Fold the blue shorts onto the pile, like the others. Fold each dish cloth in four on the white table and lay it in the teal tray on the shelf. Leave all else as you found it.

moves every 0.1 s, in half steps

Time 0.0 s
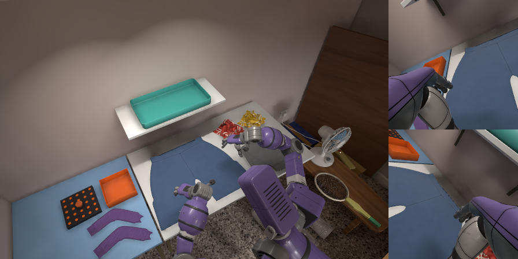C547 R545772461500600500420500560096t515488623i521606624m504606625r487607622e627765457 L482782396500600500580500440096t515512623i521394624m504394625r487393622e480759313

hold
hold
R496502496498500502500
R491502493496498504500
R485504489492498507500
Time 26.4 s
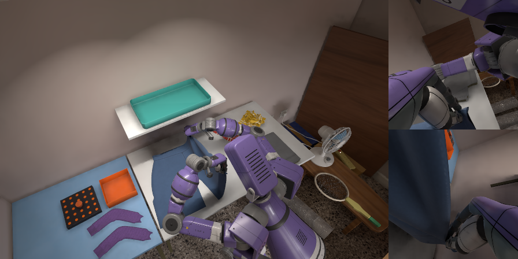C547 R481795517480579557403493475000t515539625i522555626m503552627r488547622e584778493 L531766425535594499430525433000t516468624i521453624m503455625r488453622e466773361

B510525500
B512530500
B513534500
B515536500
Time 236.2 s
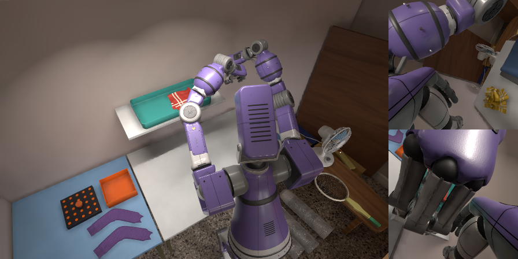C547 R550691540492588547400495492028t515526624i521568625m504568625r488568621e605693473 L555691516492589546403503476025t515473624i521433626m504433625r488433621e493674436

B481466452
B483469456
B485472460
B488477468
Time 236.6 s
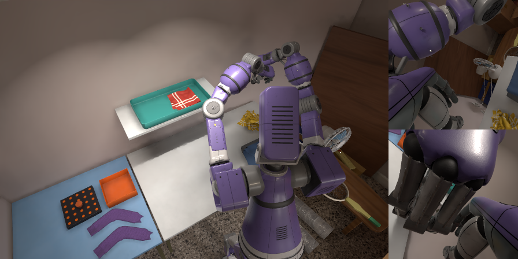C547 R587691536498588547400495505028t515526624i521568625m504568625r488568621e633693463 L588691512497588547401503489025t515473624i521433626m504433625r488433621e516674441

B491481473
B494486481
B496491488
hold
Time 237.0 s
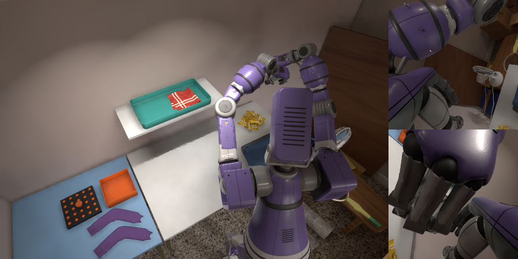C547 R603691534500588547401495511028t515526624i521568625m504568625r488568621e645693457 L603691509500588547400503494025t515473624i521433626m504433625r488433621e528674442

hold
hold
hold
hold
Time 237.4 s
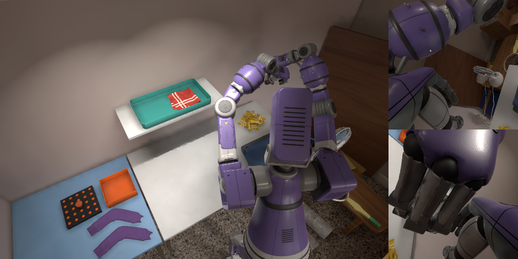C547 R603691533501588547401495511028t515526624i521568625m504568625r488568621e645693457 L603691509501589547400504495025t515473624i521433626m504433625r488433621e528674442

hold
hold
hold
hold
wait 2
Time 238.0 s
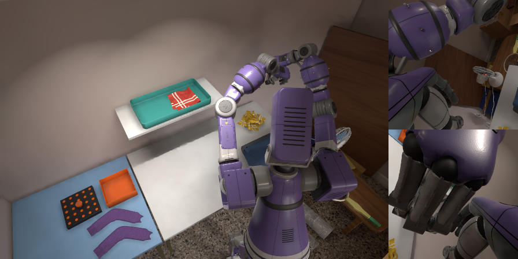C547 R604691533501588547401495511028t515526624i521568625m504568625r488568621e645693457 L603691509501589547400503495025t515473624i521433626m504433625r488433621e528674442

R500506502 L500506500
R498518502e499522508 L500516502498500500500e499528514
R498530504498500500500e497538514 L498530506e500554524
R500542504e499552520 L500542506e498568528
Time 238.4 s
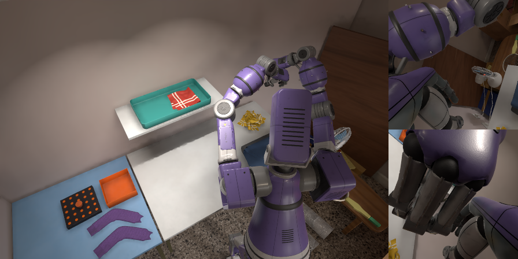C547 R604696534501589546401495511028t515526624i521568625m504568625r488568621e645697458 L603696510501589545400503495025t515473624i521433626m504433625r488433621e528680445

R500542504e501558520 L500542504500500500500e496568526
R500544500500500500500e501562518 L500544498e496568524
R500554498e501570518 L500554498e494576525
R500544498e503560514 L500544500e497564520
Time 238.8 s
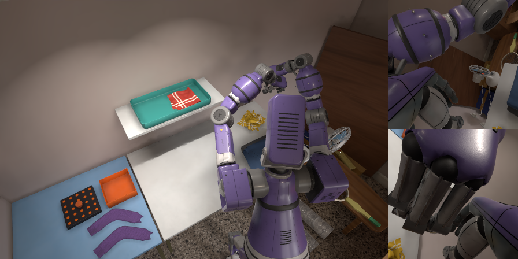C547 R604706534501589546401495511028t515526624i521568625m504568625r488568621e645711462 L603705510501589545400503495025t515473624i521433626m504433625r488433621e526696450

R500538500e501550512 L500538500e501554514
R502540500e501552510 L500542498e501556514
R500544498e501554510 L502544498e501560514
R500538498e501546508 L502536500e503550510
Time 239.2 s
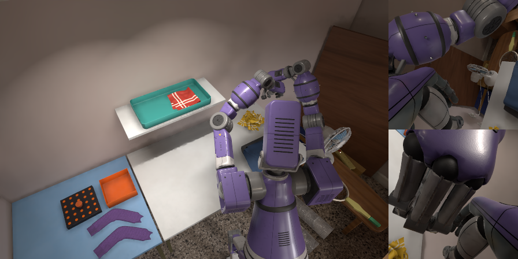C547 R604715534501589546401495511028t515526624i521568625m504568625r488568621e646722464 L603715510501589546400504495025t515473624i521433626m504433625r488433621e526708454

R500540500e501548508 L500540500e501552510
R500544500e499552508 L500544498e499558510
R500540498e499550508 L500542498e501554510
R500540500e501548508 L500540500e503552510
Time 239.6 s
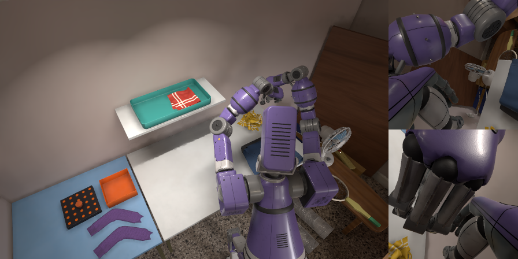C547 R604724534501589546401495511028t515526624i521568625m504568625r488568621e646733466 L603724510501589546400504495025t515473624i521433626m504433625r488433621e527719456

R500542500e500550506 L500542500e503554510
R500540500e500548506 L500542500e501550510
R498538500e500544506 L500538500e501546508
R500540500e502546506 L500540500e501548508
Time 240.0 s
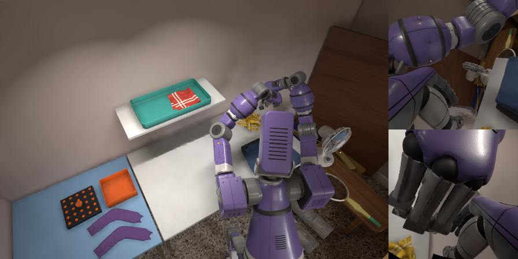C547 R604731534501589546401495511028t515526624i521568625m504568625r488568621e646743467 L603731509501589546400504495025t515473624i521433626m504433625r488433621e527729458

R500544500502500500500e502550506 L500544500e503554508
R500542500e500550506 L500542500e503552508
R500536500500500500500e500540506 L500536500e501544508
R500534500e500536506 L500534500e501542508
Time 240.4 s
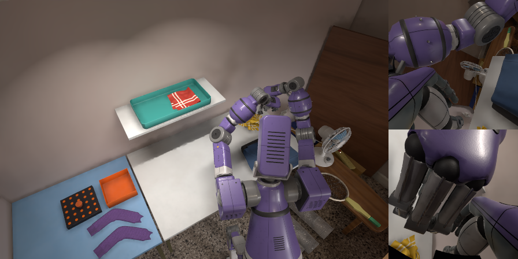C547 R604741534501588547401495511028t515526624i521568625m504568625r488568621e646752469 L603740509501589546400504495025t515473624i521433626m504433625r488433621e527740460

R500534500e500538506 L500534498e503542508
R500538500e501544508 L502538498e503548510
R500544500e501550508 L500544500502500500500e503554512
R500542498e501550508 L500542500e505554512
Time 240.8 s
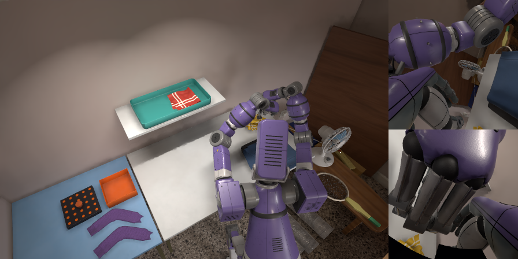C547 R604748534501588547401495511028t515526624i521568625m504568625r488568621e646761470 L603748509501589546400504495025t515473624i521433626m504433625r488433621e528750462

R500534498e499544508 L500536500e507548510
R500524498e497534510 L500526498e511540509
R500514498502500500500e498522506 L500516498e509528509
Re498510504 Le508514503
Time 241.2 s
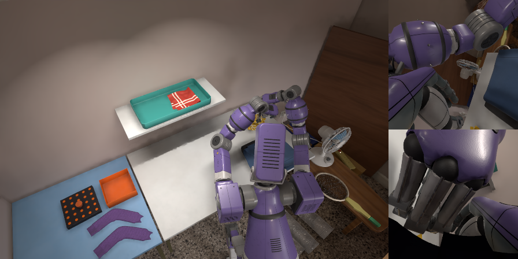C547 R604753533501588547401495511028t515526624i521568625m504568625r488568621e646769472 L603753509501589546400504495025t515473624i521433626m504433625r488433621e529758464

hold
hold
L500502500
hold
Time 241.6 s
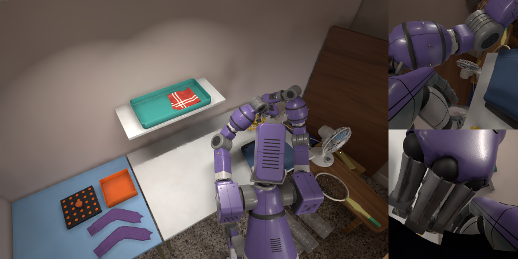C547 R604753533501588548401495511028t515526624i521568625m504568625r488568621e646769472 L603753509501589546400504495025t515473624i521433626m504433625r488433621e530759464

hold
Re520488495
Re537480487
R502500500e545472483
